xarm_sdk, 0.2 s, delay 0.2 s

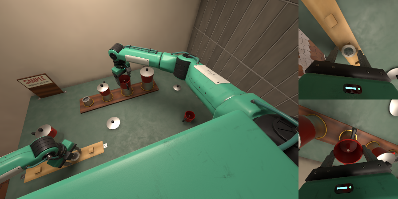R 709 -65 150, 0 0 -100, -51 86 0, 87. L 364 321 32, 1 0 -100, 76 -65 1, 63. Base. Camera 122 -24 720, 53 -21 -82, -36 -93 0
right.set_servo_cartesian([709.2, -65.5, 149.9, -179.9, 0.1, -149.4])
right.set_gripper_position(672)
left.set_servo_cartesian([363.6, 321.3, 31.7, 179.6, -0.1, 49.3])
left.set_gripper_position(489)
base.move(0.0, 0.0, 0.0)

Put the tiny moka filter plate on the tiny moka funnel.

right.set_servo_cartesian([709.2, -65.2, 146.9, -179.9, 0.0, -152.4])
right.set_gripper_position(595)
left.set_servo_cartesian([363.5, 321.4, 31.8, 179.6, -0.1, 49.3])
left.set_gripper_position(280)
base.move(-0.1, 0.1, 0.0)
